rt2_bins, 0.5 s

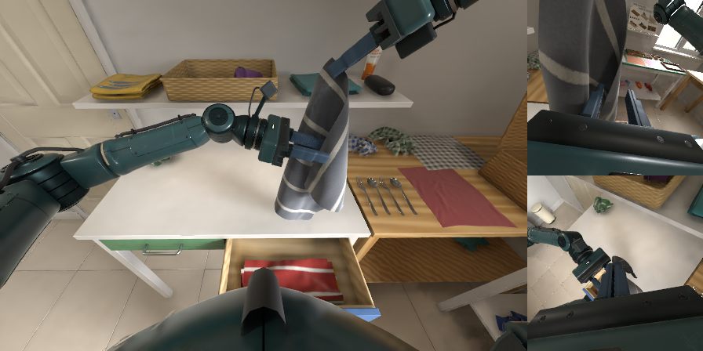R 465 -125 1323, 43 56 -71, 77 -63 -3, 2. L 426 -117 1181, -13 -97 -21, -99 13 0, 37. Base. Head 0 43. Camera 112 0 1404, 73 0 -68, 0 -100 0

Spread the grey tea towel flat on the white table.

0 128 128 128 128 128 128 255 127 119 126 128 128 128 169 128 128 128 128 128
